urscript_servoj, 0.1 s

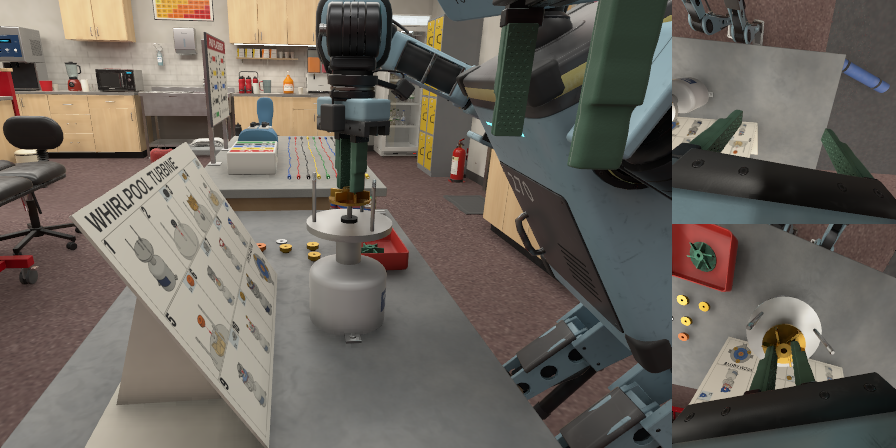R joints 145 6 -94 98 113 -85 51, 409 52 227, 0 1 -100, -63 78 1, 21. L joints 60 121 1 122 131 -100 28, 295 418 348, 0 0 -100, 0 100 0, 110. Torso joints 346. Base. Camera 408 682 375, 3 -95 -32, -100 -4 1
servoj([2.5249, 0.1036, -1.6437, 1.7079, 1.9716, -1.4828, 0.8900]) # right
rq_move(207) # right
servoj([1.0396, 2.1096, 0.0206, 2.1250, 2.2807, -1.7489, 0.4881]) # left
rq_move(0) # left
set_torso([0.346])
set_base([0.000, 0.000, 0.0000])

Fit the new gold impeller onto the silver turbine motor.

servoj([2.5349, 0.1024, -1.6584, 1.7143, 1.9774, -1.4667, 0.8905]) # right
rq_move(230) # right
servoj([1.0400, 2.1113, 0.0233, 2.1219, 2.2829, -1.7511, 0.4867]) # left
set_torso([0.345])
